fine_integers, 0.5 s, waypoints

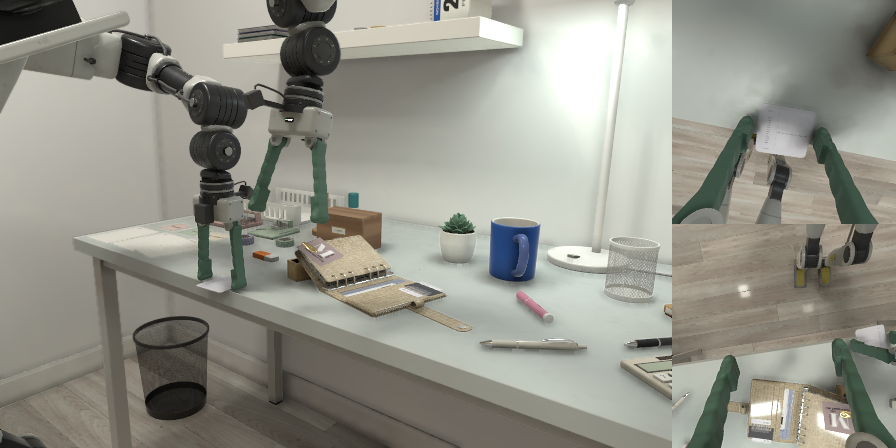R 444 -235 184, -23 -1 -97, -9 100 1, 124. L 460 -12 17, 0 0 -100, 14 -99 0, 83. Camera -91 -869 346, 70 68 -22, 70 -71 0
44436,-23454,18397,1314,-29102,54,12400,45976,-1218,1697,-31332,-2231,-43,8284

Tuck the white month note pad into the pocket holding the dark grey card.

44271,-20945,17110,1449,-29091,74,11700,46172,1070,6377,-31381,-1834,-90,8284
